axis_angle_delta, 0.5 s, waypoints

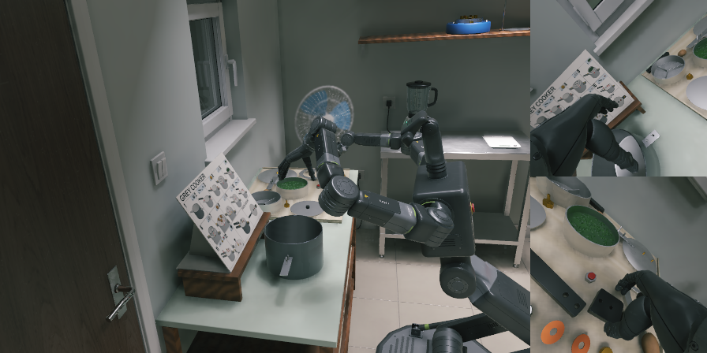R 594 -521 52, 0 0 -100, 99 15 0, 62, tips 15 9 124, 24 85 126, 6 85 125, -10 40 66, -22 39 60. L 549 89 297, 0 0 -100, -100 0 0, 96, tips 15 12 123, 21 -106 124, 4 -106 125, -13 -107 122, -28 -104 102. Base. Camera 74 1487 911, 37 -85 -38, -93 -37 -7

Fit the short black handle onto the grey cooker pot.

right position: 0.0 0.0 -2.5; gripper: 6.2; thumb: 0.0 0.0 0.0; index: 0.0 0.0 0.0; middle: 0.0 0.0 0.0; ring: 0.0 0.0 0.0; little: 0.0 0.0 0.0
left rotation: -0.60 -0.79 -0.12 0.1
